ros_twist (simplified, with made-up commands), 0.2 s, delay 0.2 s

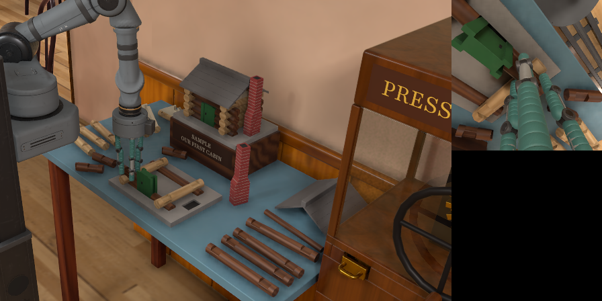R 327 -49 59, -1 1 -100, -100 1 1, 39. Base. Camera -585 -1221 997, 65 57 -50, 69 -73 7

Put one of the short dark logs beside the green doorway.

twist: {linear: {x: 0.000, y: 0.000, z: 0.000}, angular: {x: 0.00, y: 0.00, z: 0.00}}
gripper: {position: 0.054}
cmd_vel: {linear: {x: 0.000, y: 0.000}, angular: {z: 0.00}}
